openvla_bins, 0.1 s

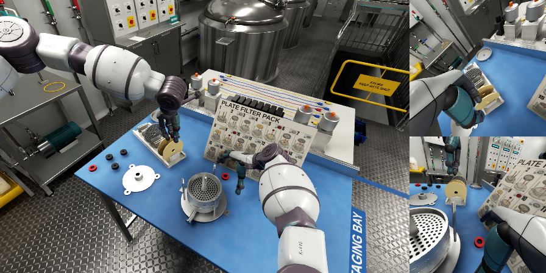R 102 170 888, -36 77 53, -37 -64 68, 119, tips 21 -28 143, 30 144 145, 6 144 146. L -134 1 861, 12 85 52, 62 35 -70, 20, tips 21 -38 153, 30 -78 154, 6 -78 155. Base. Camera 773, 2 -73 -68

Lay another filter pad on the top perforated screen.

128 128 128 128 128 128 255 128 128 128 128 128 128 128 128 128 120 122 139 138 121 131 43 128 128 128 128 128 128 128 128 128 128 128 128
